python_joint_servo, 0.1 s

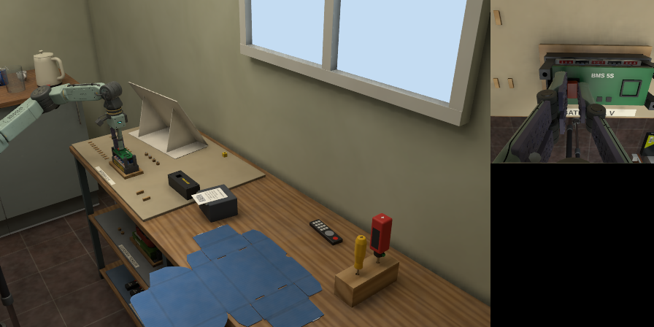R joints -9 111 83 83 -110 -99 -61, 671 -323 113, 0 0 -100, -28 -96 0, 11. Torso joints 561. Base. Camera -481 -1953 980, 69 56 -45, 62 -79 -3
arm.servo_j([-0.150, 1.933, 1.448, 1.455, -1.920, -1.726, -1.073])
arm.gripper.move(0.011)
torso.move(0.561)
base.move(0.000, 0.000, 0.000)

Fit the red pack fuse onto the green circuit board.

arm.servo_j([-0.150, 1.929, 1.450, 1.458, -1.916, -1.723, -1.073])
arm.gripper.move(0.000)
